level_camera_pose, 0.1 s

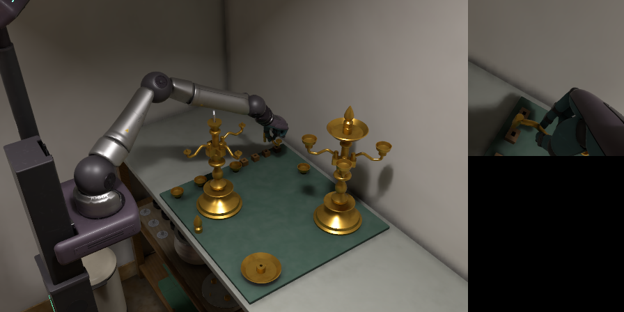R 112 1142 1682, -9 99 14, 85 0 53, 0, tips 15 36 124, 17 56 125, 7 44 65, -10 43 57, -22 42 52. Base. Camera 1258, -2 59 81, 100 3 0
R528786670491599514585500553000t500500500i500500500m500500500r500500500l500500500 B500500500

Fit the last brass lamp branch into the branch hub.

R528785670t501508498i501494498l501499501
